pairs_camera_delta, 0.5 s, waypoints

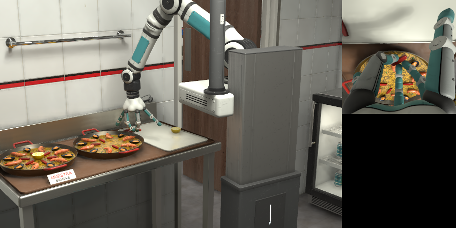R -164 66 2177, 7 96 27, -25 28 -93, 13, tips 0 -15 146, 106 -35 135, 9 12 147, -9 12 146, -106 -34 135. Base. Camera 705, 0 -97 -26

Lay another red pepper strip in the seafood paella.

position x=-54 y=+23 z=-57 rotation rx=+1.1 ry=-18.1 rz=-5.6 grip=-3 thumb thumb_x=+0 thumb_y=+1 thumb_z=-1 index index_x=+2 index_y=+0 index_z=-2 middle middle_x=+0 middle_y=-1 middle_z=+0 ring ring_x=+0 ring_y=-1 ring_z=+0 little little_x=+0 little_y=+0 little_z=+0 | base forward=+0 left=+0 turn_left=+0.0
